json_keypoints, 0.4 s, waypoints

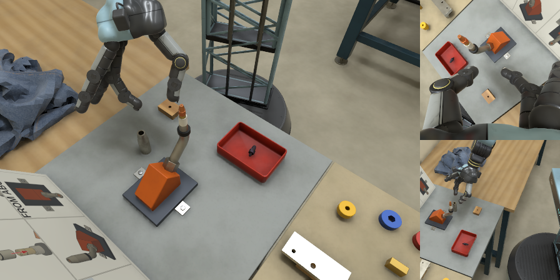R 649 -21 158, 39 34 -86, 42 -89 -16, 49, tips 0 -37 176, 30 125 157, 0 35 178, -30 122 160. Camera 1002 202 564, -57 -18 -80, -31 95 1
{"arm": {"points": [601.9, -62.0, 260.5, 634.4, 9.2, 163.3, 663.1, -52.1, 152.2], "thumb": [0.0, -37.2, 175.7], "index": [30.3, 124.7, 156.9], "middle": [0.0, 34.6, 178.2], "ring": [-30.3, 121.6, 159.7]}}

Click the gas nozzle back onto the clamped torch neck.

{"arm": {"points": [598.3, -121.4, 175.0, 637.0, -42.8, 86.0, 685.7, -91.1, 91.1], "thumb": [0.0, -35.8, 175.7], "index": [30.3, 124.9, 157.3], "middle": [0.0, 33.3, 178.2], "ring": [-30.3, 125.6, 155.9]}}
